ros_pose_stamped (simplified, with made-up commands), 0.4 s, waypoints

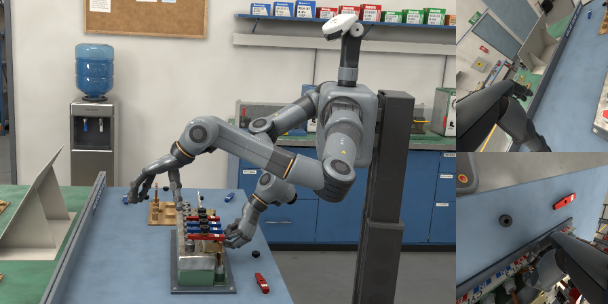R 391 239 70, 78 -31 -54, -13 77 -63, 19, tips 17 29 123, 25 65 124, 6 65 124, -13 40 66. L 542 540 269, 5 16 -99, -96 26 -1, 96, tips 17 13 122, 29 -106 123, 6 -107 125, -18 -107 121. Base. Camera 222 1826 719, 11 -97 -23, -99 -13 5
right_pose: {position: {x: 0.3906, y: 0.2395, z: 0.0698}, orientation: {x: -0.201, y: 0.855, z: -0.276, w: 0.391}}
right_gripper: {position: 0.0195}
right_thumb: {thumb_x: 0.0167, thumb_y: 0.0289, thumb_z: 0.1234}
right_index: {index_x: 0.0251, index_y: 0.0647, index_z: 0.1243}
right_middle: {middle_x: 0.0056, middle_y: 0.0651, middle_z: 0.1240}
right_ring: {ring_x: -0.0131, ring_y: 0.0402, ring_z: 0.0663}
left_pose: {position: {x: 0.5416, y: 0.5402, z: 0.2688}, orientation: {x: -0.604, y: 0.792, z: 0.049, w: 0.070}}
left_gripper: {position: 0.0960}
left_thumb: {thumb_x: 0.0169, thumb_y: 0.0126, thumb_z: 0.1220}
left_index: {index_x: 0.0291, index_y: -0.1060, index_z: 0.1235}
left_middle: {middle_x: 0.0056, middle_y: -0.1069, middle_z: 0.1246}
left_ring: {ring_x: -0.0180, ring_y: -0.1070, ring_z: 0.1210}
base: {forward: 0.0000, left: 0.0000, turn_left: 0.000}

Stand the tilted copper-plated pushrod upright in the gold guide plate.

right_pose: {position: {x: 0.3914, y: 0.2390, z: 0.0695}, orientation: {x: -0.201, y: 0.855, z: -0.276, w: 0.391}}
right_gripper: {position: 0.0065}
right_thumb: {thumb_x: 0.0168, thumb_y: 0.0360, thumb_z: 0.1234}
right_index: {index_x: 0.0248, index_y: 0.0577, index_z: 0.1243}
right_middle: {middle_x: 0.0056, middle_y: 0.0580, middle_z: 0.1241}
right_ring: {ring_x: -0.0132, ring_y: 0.0401, ring_z: 0.0663}
left_pose: {position: {x: 0.5408, y: 0.5391, z: 0.2689}, orientation: {x: -0.604, y: 0.792, z: 0.049, w: 0.070}}
